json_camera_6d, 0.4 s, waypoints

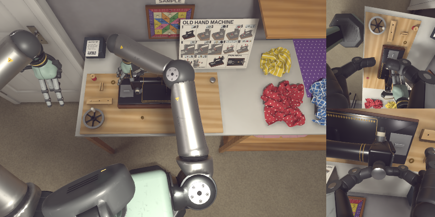R -144 -163 1096, 4 36 93, -98 21 -4, 17, tips 0 -20 129, 23 83 143, 0 14 129, -23 82 143. L -405 -107 853, 0 35 94, -8 -93 35, 16, tips 0 17 129, 23 -103 129, 0 -16 130, -23 -102 129. Base. Camera 1199, -1 -34 -94
{"right": {"position": [-0.144, -0.163, 1.096], "rotation": [0.208, 0.908, -0.364, -0.977, 0.207, -0.042], "gripper": 0.017, "thumb": [0.000, -0.020, 0.129], "index": [0.023, 0.083, 0.143], "middle": [0.000, 0.014, 0.129], "ring": [-0.023, 0.082, 0.143]}, "left": {"position": [-0.405, -0.107, 0.853], "rotation": [-0.997, 0.074, -0.023, -0.077, -0.934, 0.348], "gripper": 0.016, "thumb": [0.000, 0.017, 0.129], "index": [0.023, -0.103, 0.129], "middle": [0.000, -0.016, 0.130], "ring": [-0.023, -0.102, 0.129]}, "base": [0.000, 0.000, 0.000]}

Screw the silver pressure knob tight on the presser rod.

{"right": {"position": [-0.144, -0.163, 1.097], "rotation": [-0.075, 0.928, -0.364, -0.996, -0.055, 0.067], "gripper": 0.002, "thumb": [0.000, -0.005, 0.120], "index": [0.023, 0.081, 0.144], "middle": [0.000, -0.006, 0.117], "ring": [-0.023, 0.078, 0.145]}, "left": {"position": [-0.405, -0.107, 0.852], "rotation": [-0.997, 0.074, -0.023, -0.077, -0.934, 0.348], "gripper": 0.016, "thumb": [0.000, 0.018, 0.129], "index": [0.023, -0.102, 0.129], "middle": [0.000, -0.017, 0.130], "ring": [-0.023, -0.102, 0.129]}, "base": [0.000, 0.000, 0.000]}
